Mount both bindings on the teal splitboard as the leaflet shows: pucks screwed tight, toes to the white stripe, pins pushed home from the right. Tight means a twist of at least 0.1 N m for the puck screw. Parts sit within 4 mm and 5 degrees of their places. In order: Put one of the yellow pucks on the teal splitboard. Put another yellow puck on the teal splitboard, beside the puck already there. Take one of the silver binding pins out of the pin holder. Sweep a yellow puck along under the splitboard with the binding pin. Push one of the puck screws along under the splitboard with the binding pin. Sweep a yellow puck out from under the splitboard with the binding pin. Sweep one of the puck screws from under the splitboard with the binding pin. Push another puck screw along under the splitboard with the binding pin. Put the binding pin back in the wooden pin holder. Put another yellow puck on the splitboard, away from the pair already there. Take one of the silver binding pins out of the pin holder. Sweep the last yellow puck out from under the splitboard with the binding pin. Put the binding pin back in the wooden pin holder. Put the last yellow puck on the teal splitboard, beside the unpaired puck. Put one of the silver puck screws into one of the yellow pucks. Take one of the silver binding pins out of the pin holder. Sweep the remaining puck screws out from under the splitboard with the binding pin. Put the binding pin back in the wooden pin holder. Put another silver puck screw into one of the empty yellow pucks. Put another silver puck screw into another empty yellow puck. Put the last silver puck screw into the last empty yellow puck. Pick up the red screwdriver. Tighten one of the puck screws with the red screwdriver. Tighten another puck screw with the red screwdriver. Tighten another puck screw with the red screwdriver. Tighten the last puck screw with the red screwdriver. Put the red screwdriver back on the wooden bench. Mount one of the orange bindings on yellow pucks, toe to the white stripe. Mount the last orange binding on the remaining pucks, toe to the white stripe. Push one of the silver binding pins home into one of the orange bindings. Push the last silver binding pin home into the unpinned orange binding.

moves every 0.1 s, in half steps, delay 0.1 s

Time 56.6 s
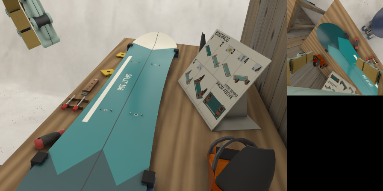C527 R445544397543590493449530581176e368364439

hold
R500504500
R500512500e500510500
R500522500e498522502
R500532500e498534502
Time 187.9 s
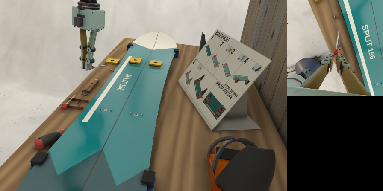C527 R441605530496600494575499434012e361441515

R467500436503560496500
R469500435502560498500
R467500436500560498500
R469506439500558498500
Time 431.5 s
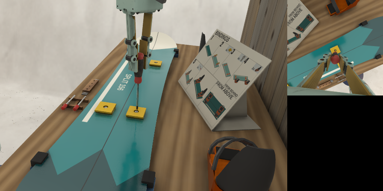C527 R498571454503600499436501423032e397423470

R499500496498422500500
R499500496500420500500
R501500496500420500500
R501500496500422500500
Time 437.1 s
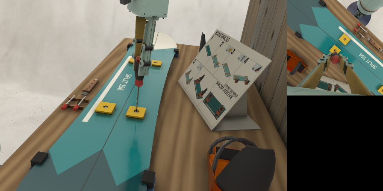C527 R501574454497600499462500592032e404427469

R500484502500474498500
R498482502500452498500
R498492502500430500500
R497500504498418500500
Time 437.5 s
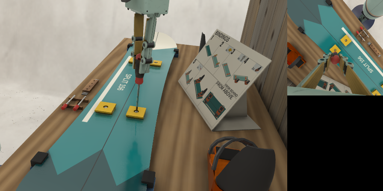C527 R501571454498600499444500583032e402426470

R497500504498416502500
R495498503500416502500
R496500501500418500500
R494500499500420500500
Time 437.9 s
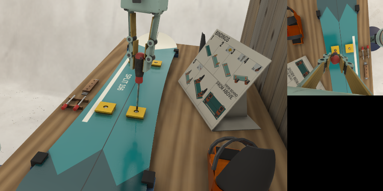C527 R500571455499600497404500528032e400425471

R494498499500420500500
R496500499500418500500
R496500499500420500500
R498506498500440500500
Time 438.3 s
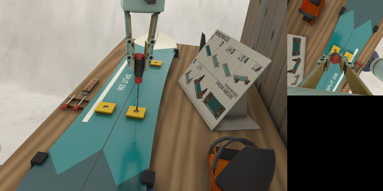C527 R499571455502600497405501468032e398424470

R498514500
R500516500500516502500
R502508500500552500500
R506506501500574500500
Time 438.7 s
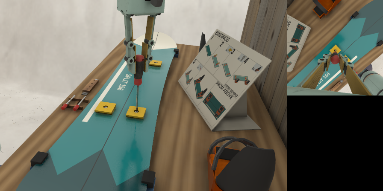C527 R499574454501600497408500461032e400425470

R506502503500582500500
R504502501500576498500
R502502498502548498500
hold
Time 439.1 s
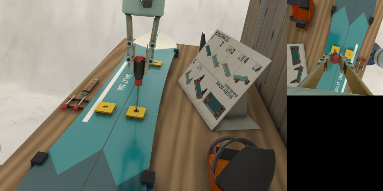C527 R500574455499600496401500510032e402425471

hold
hold
R500492502498486498500
R498484502498470498500
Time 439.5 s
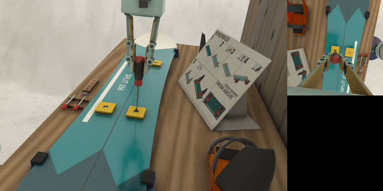C527 R500574454499600497402500518032e402426470

R498484500500448498500
R496494497500428500500
R496500499500420502500
R496498499500422500500
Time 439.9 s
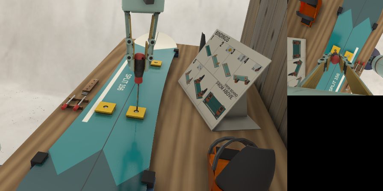C527 R499572454501600497402501482032e399424471

R496498497500422500500
R496500497500422500500
R498500498500422500500
R498500498500422500500
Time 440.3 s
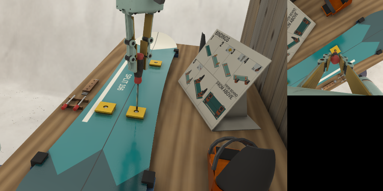C527 R498572454503600498428501430032e397423470

R499498496500424500500
R499500496500424500500
R499500496500422500500
R501500496498422500500
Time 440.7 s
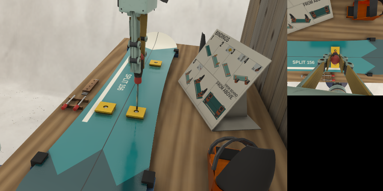C527 R498571453504600500478501402032e397423469

R501498496498422500500
R501498496500422500500
R501500496500422500500
R501500496500422500500
